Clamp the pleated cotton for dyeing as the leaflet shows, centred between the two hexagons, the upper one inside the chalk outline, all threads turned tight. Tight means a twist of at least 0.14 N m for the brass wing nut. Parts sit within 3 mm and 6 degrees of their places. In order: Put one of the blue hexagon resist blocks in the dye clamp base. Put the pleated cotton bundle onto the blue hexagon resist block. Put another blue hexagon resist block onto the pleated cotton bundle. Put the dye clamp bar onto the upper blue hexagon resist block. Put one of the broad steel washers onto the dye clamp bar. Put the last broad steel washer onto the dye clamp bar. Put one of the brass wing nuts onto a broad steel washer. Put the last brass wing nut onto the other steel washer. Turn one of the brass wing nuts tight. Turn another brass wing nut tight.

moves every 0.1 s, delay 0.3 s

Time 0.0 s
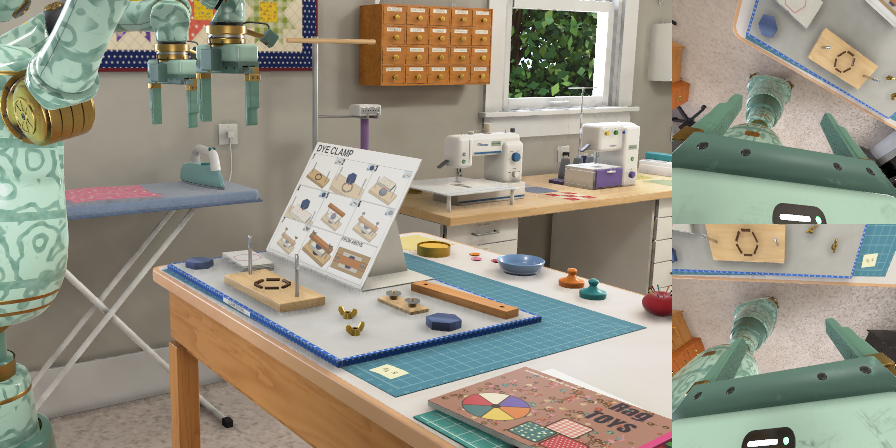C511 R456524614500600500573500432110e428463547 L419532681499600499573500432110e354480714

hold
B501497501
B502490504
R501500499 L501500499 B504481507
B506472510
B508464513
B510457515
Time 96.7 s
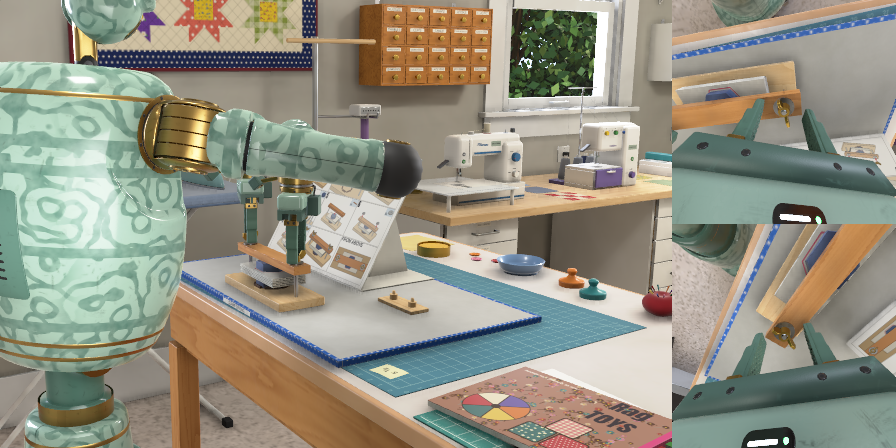C511 R484591639500600500499500600053e524541579 L457591681500600500463500593054e389527706

R500500499500445500500 L500500499500444500500
R500500500501445500500 L499500499500445500500
R500500500501445500500 L499500500500445500500
R499500499500444499500e496514500 L499499500500445499500
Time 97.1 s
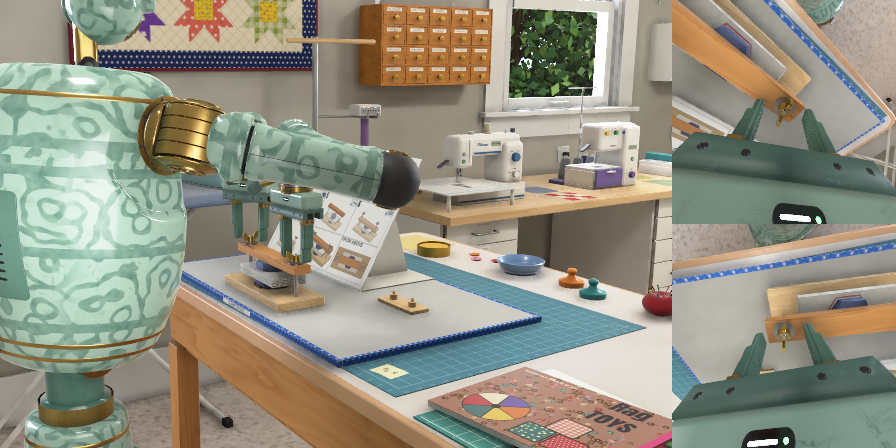C511 R484591639500600500425500566053e523545580 L457591681500600500406500534054e389533706

R499500499500444499500 L499500499500444499500
R499499500500445500500 L499500499500444500500e500517497
R500499500500445500500 L500500500500445500500
R500500500500445500500 L500500500500445500500
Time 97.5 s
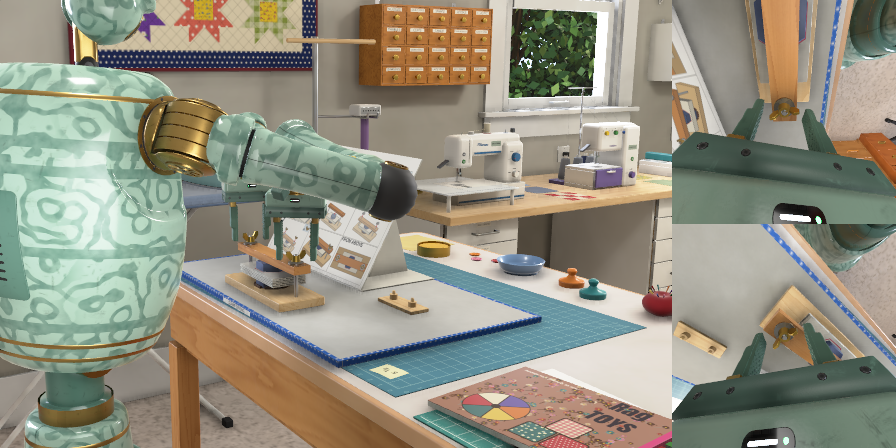C511 R484591639500600500401500488053e521551579 L457591681500600500411500454054e388538706

R500500500500446500500e493516501 L500500499500446500500
R500500500500449500500 L499500499500449500500
R499500500501454500500 L500500500500454500500e501520493
R499500500501470499500 L500500500500470500500e501520493
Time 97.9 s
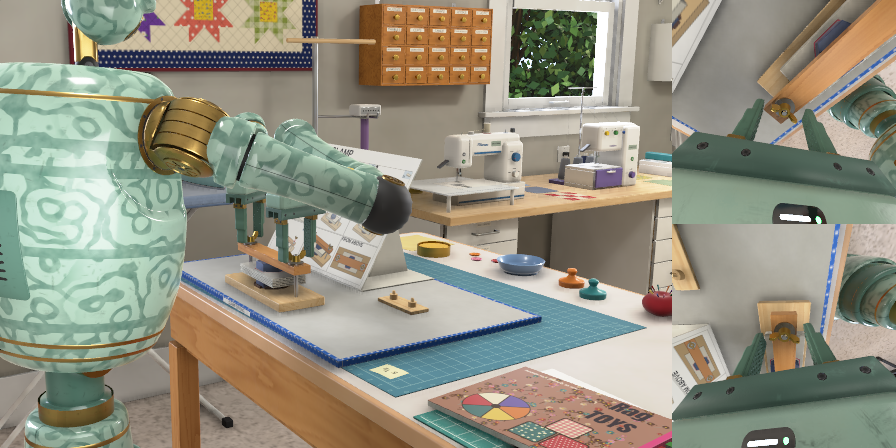C511 R484591639500600500442500418053e519557580 L457591681500600500475500403054e389545704

R500500499500488499500 L499500499500488500500
Re498503501
hold
L500500500
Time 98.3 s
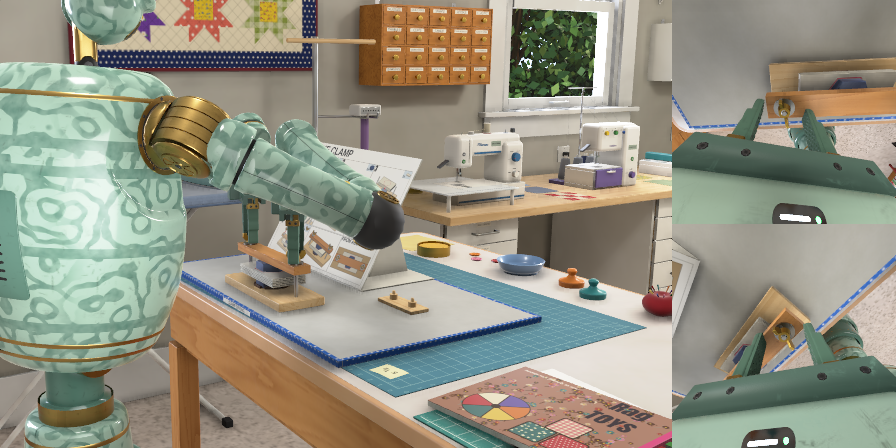C511 R484591639500600500494500400053e517561580 L457591681500600500530500405054e389551702

R500499500500500500460 L500500500500500500460
R500499500500500500460 L500500500500500500460
R500499500500500500460 L500499500500500500460
R499500500500500500483 L499499500500500500492
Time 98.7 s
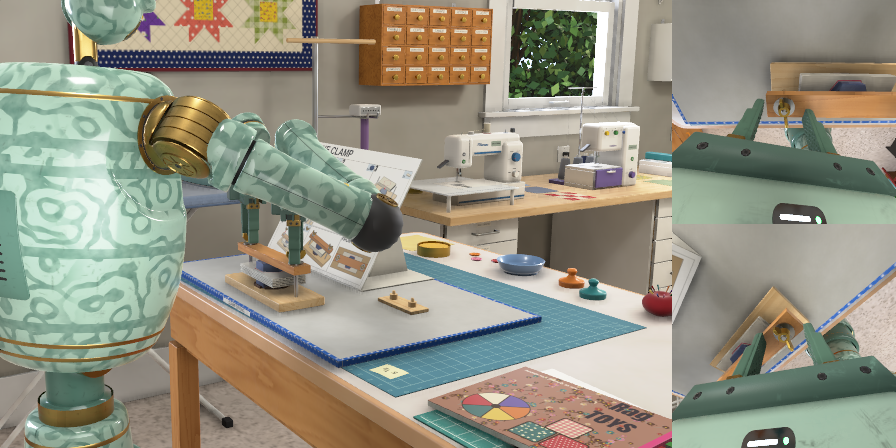C511 R484591639500600500495500400053e517561580 L457591681500600500531500405054e389551702

R499500500500501500500 L499499500500502500492
R499500500500518500500 L500499500500518500492
R499500500500540500500 L500499500500539500500
R499500500500551501500 L500499500501551500500
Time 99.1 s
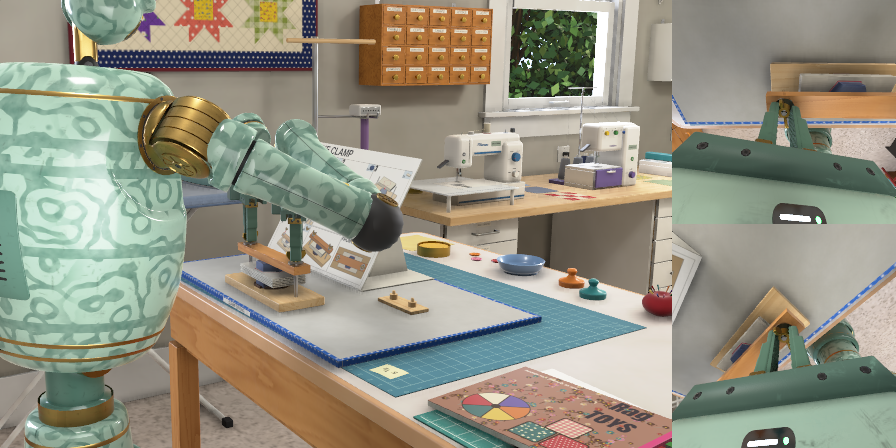C511 R484591639500600500495500400016e517561580 L457591681500600500531500405016e389551702

R499500500500553501500 L500499500500554500500e499479507
R499500500500553500500 L500499500500553500500
R499500500500553500500e504489500 L500499500500553500500
R500500500500553501500 L500499499500554500500
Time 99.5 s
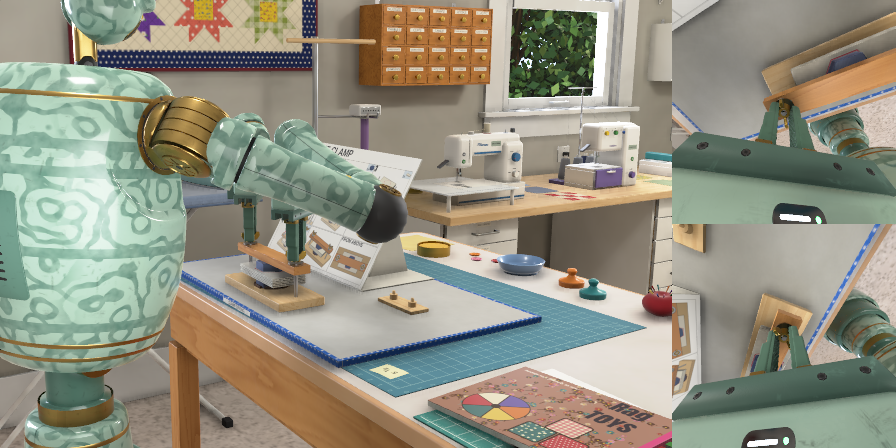C511 R484591639500600500440500420016e520555580 L457591681500600500472500404016e389545704

R500500500500553501500 L500499499501553500500
R500500500500554500500 L500499499501553500500
R500500500500554500500 L500499499500554501500
R500500500500553500500 L500499499500554501500
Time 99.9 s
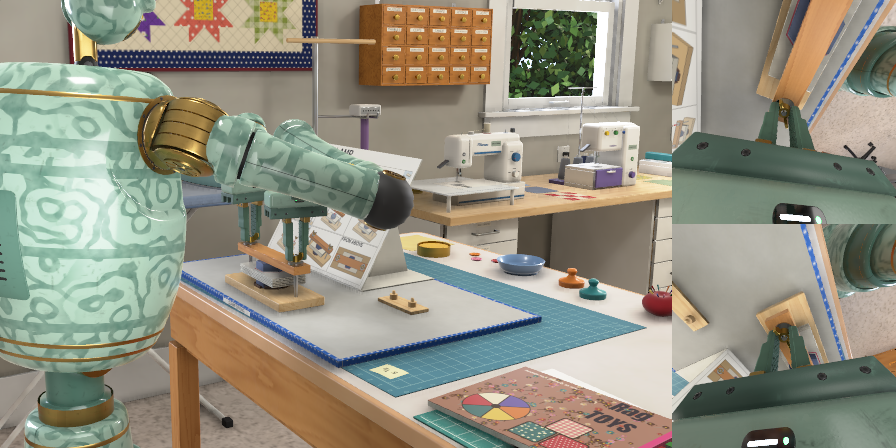C511 R484591639500600500401500487016e522550579 L457591681500600500412500453016e389538706

R500500500500553500500e502492501 L500499499500553500500
R500500500500553500500 L500499499500553500500
R501500500500554500500 L500499499500553500500
R501500500500554500500 L500499500500553500500
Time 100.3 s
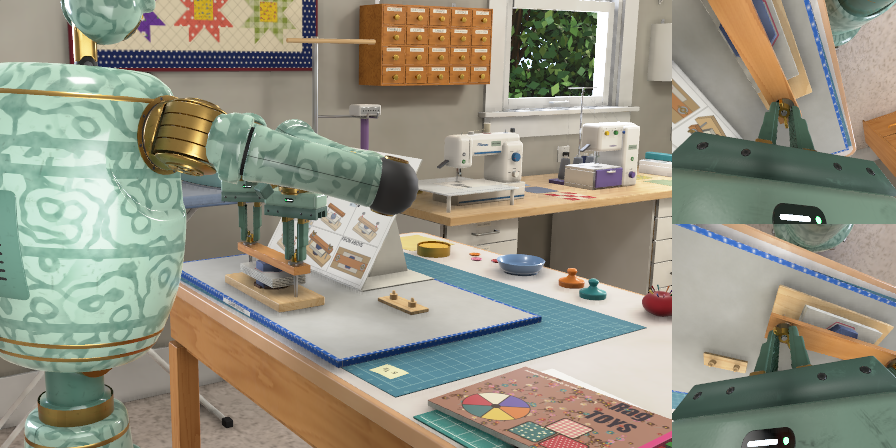C511 R483591639500600500422500563016e523545579 L457592681500600500405500532016e389532706

R501500500500553500500 L500499500501554500500
R501500500500553500500 L500499500501554500500e502492499
R501500499500554500500 L500499500501553501500
R501500499500553500500 L500499500500553501500
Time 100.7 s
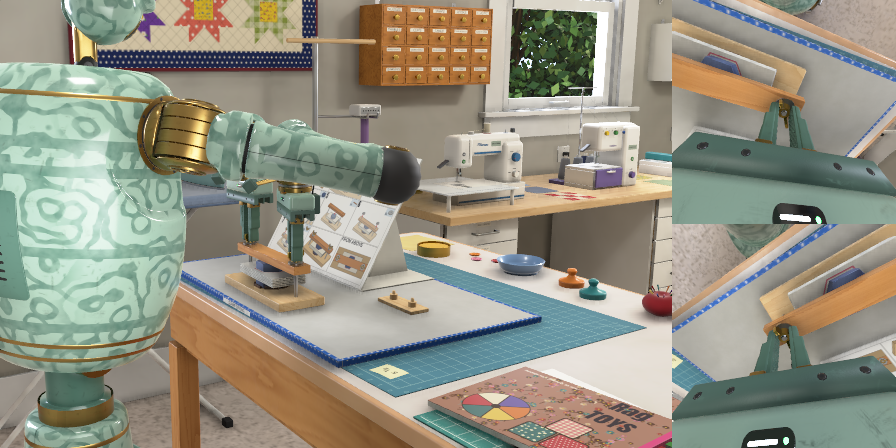C511 R483591639500600500492500600016e524540580 L457592681500600500457500590016e389527706

R501500499499553500500 L500499500500554500500
R501500499499554500500 L500499500501554500500
R500501499500553500500e500495501 L500499500501553500500
R500501498500553500500 L500499500501553501500
